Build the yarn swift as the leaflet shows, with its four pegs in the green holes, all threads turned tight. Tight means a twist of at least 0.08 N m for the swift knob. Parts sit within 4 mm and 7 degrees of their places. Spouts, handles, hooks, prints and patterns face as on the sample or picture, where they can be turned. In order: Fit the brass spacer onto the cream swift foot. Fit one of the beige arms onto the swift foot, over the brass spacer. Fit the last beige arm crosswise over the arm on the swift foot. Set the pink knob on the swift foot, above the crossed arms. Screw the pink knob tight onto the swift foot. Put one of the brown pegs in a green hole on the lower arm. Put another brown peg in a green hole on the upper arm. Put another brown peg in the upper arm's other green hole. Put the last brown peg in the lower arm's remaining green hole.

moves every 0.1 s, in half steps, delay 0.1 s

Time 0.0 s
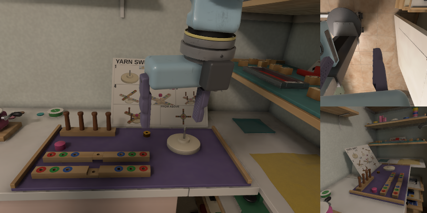C521 R512530323497599514595498530072e440457287

hold
R498504512
R492512533502502500500
R485522558504506501500
R479532578509510504500
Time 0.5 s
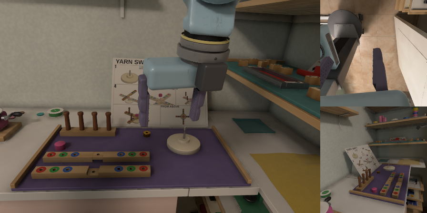C521 R510533329498599515596498528072e441457289

R477540591513514505500
R476542597515516505471
R476542597518518503500
R476544597518518503500
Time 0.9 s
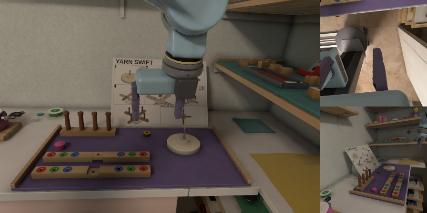C521 R505542350497597526599499516064e445459295

R476544597518518503500
R476544597520518502500
R478546598520518502500
R478546596518518501500
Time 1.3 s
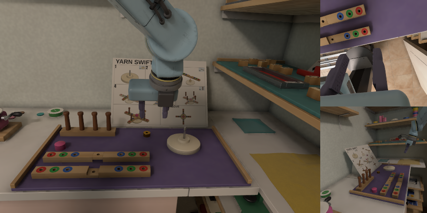C521 R500551371500592539600499503043e449462303

R478548596518520499500e526520544
R478546596518518499500
R480546594518518499500
R480548596519518497500
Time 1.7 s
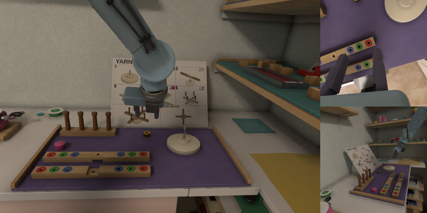C521 R495562391506586550599500488043e454467314

R481550592519518497500
R481552592519518497500
R483554588515516497500
R485554579511512496500
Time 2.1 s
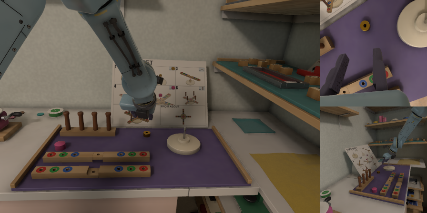C521 R491573411515580559597500475043e461476327

R489546557509508498500
R498538532
R503524515
hold
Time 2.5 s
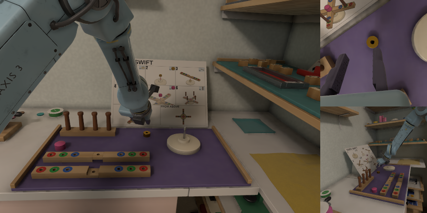C521 R490582419518577561596500472043e467483333

hold
R500500500
hold
R506508503
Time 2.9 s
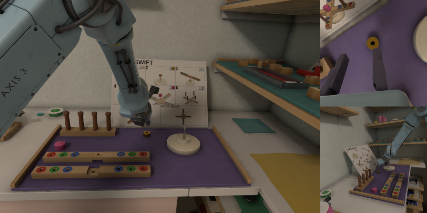C521 R489582420517577561596500472043e468484333

R515518507
R520530514
R519540518498500502500
R515544517
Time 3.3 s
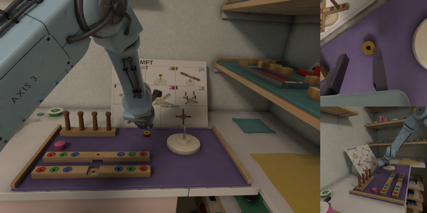C521 R493588422517578561596501472043e471489336

R507542516
R502534511
R497526507
R495514503
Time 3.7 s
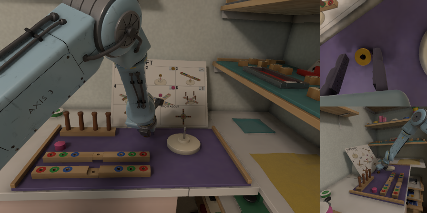C521 R494596425517578560596501472043e476496340

hold
R500500500
R500500500500500500473
hold
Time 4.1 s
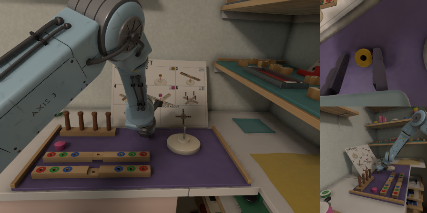C521 R493596425517578560596501472043e476496340

hold
hold
hold
hold
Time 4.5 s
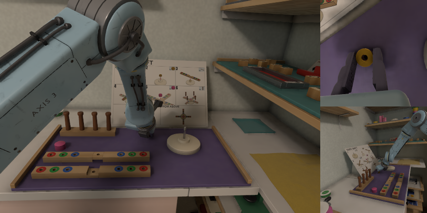C521 R493596425517578560596501472027e476496340

hold
hold
R504480499
R511458496500502500500
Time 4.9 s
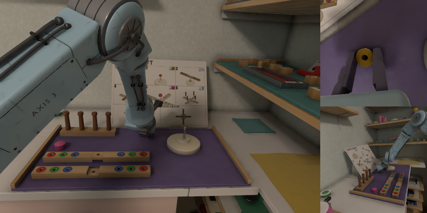C521 R494595425517578560596501472027e475495340

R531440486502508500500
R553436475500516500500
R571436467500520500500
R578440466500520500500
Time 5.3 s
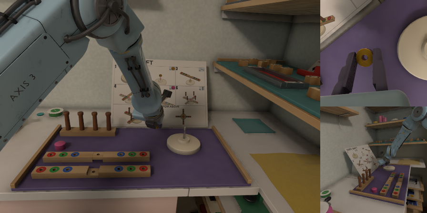C521 R504582420523578559593501463027e466486337

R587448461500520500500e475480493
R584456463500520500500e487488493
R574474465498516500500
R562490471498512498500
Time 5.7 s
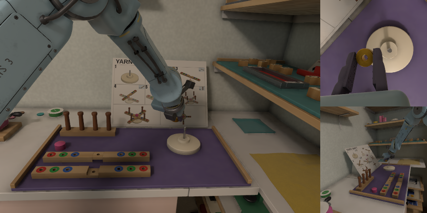C521 R522573412531578554587501450019e463483336

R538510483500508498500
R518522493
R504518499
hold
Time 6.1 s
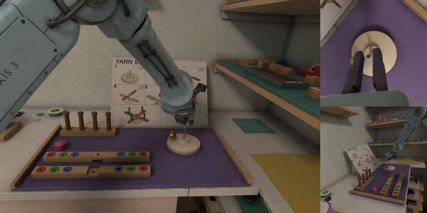C521 R527576410533578553585500447016e467485335

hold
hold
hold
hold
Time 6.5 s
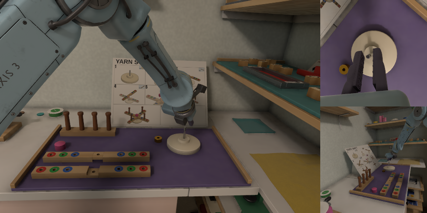C521 R527575410533578553585500447016e467485335

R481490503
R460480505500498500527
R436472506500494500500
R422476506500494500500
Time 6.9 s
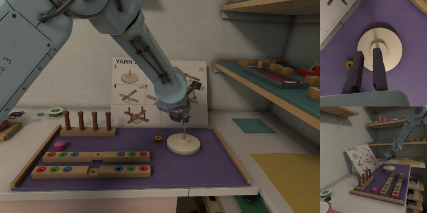C521 R521573410533578554585500448020e463483335

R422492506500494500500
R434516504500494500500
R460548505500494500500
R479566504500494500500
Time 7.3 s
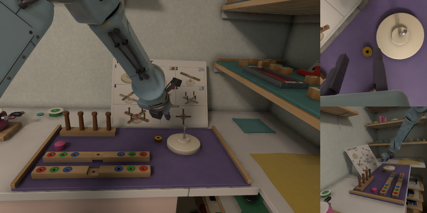C521 R505575412530577556588500453043e460479332

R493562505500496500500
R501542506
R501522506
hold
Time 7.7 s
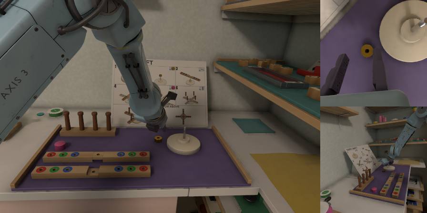C521 R505585413529577556589500454043e471485332

hold
hold
R502516502
R503532507
R504542509
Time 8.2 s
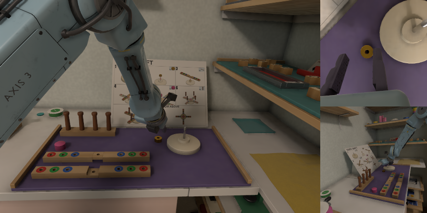C521 R504586413529577557589500454043e472486332

R500540510500498498500
R499534508
R497524506
R498512502
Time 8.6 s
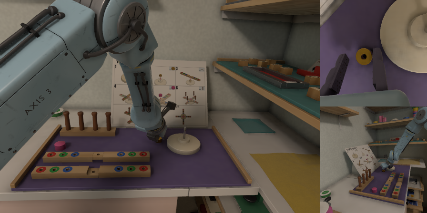C521 R505595415529577557589499455043e479494335

hold
hold
R498500500500500500473
hold
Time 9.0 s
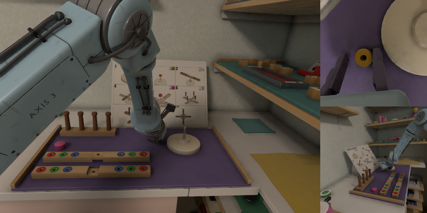C521 R504596415529577557589499455043e479494334

hold
hold
hold
hold
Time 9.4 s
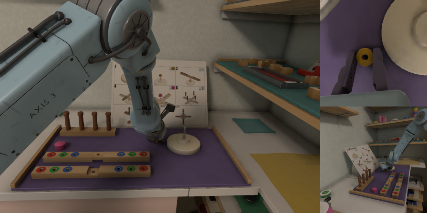C521 R504596415529577557589499455027e479494334

hold
hold
R504476499
R511452498500502500500
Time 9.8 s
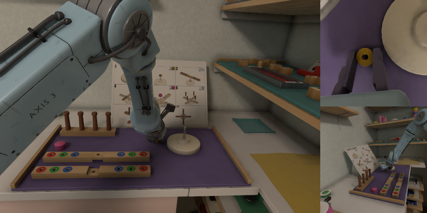C521 R505594415529577557589499455027e478493334

R530432493500504500500
R551424489500506500500
R568420482500508500500
R573428481500508500500
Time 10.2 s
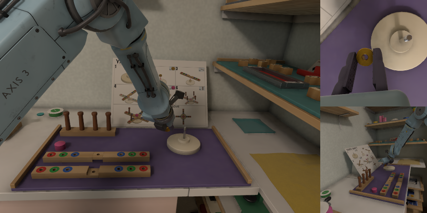C521 R513581413531577556588499452027e469486334

R568452484500508500500e480492507
R558476486500506498500
R536504491
R517522495500502500500
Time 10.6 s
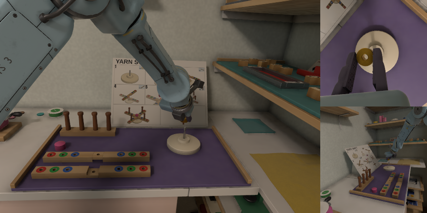C521 R526572410534577554585499448027e464483335

R506518499
hold
hold
R498500502
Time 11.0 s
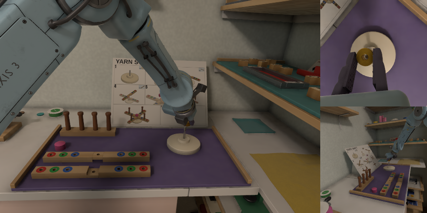C521 R528575410534577554585499447027e467485335

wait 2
R498502500
R496504499
R496506499
R498510500
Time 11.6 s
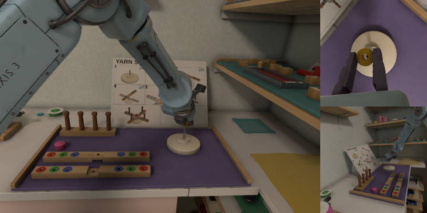C521 R527576410534577554585499447027e467485335

R500512498
R500512498
R500510500
R500512500
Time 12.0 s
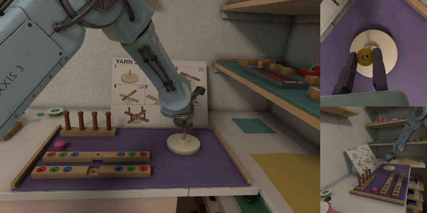C521 R527578409534577554585499447027e469486334

R500512500
R500510500
R500508500
R500506500
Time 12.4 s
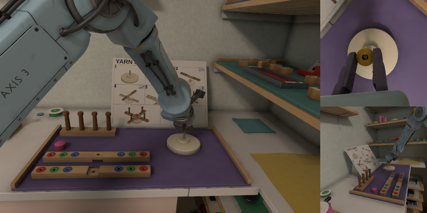C521 R527580410534577554585499447027e471487334

R500504500
R500504500
R500508500
R500510500
